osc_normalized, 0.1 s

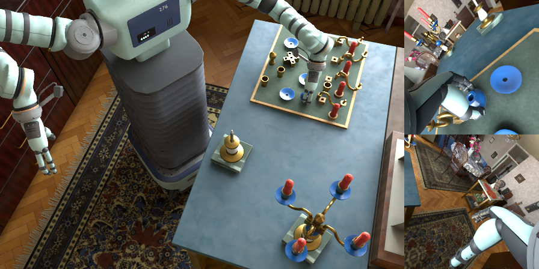R 365 -468 393, 0 0 -100, 91 -42 0, 81, tips 13 -10 103, 18 89 104, 3 90 105. L 465 383 33, 0 1 -100, -70 71 1, 36, tips 13 -15 104, 20 -64 105, 5 -64 105. Base. Camera 986 -366 1258, -44 24 -87, 57 82 -6

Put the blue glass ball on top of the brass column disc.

[0.000, 0.000, 0.000, 0.000, 0.000, 0.000, -1.00, 0.000, 0.000, 0.000, 0.000, 0.000, 0.000, 0.000, 0.000, 0.000, 0.000, -0.005, 0.059, 0.000, 0.000, 0.000, 0.46, 0.000, 0.000, 0.000, 0.000, 0.000, 0.000, 0.000, 0.000, 0.000, 0.000, 0.000, 0.000]
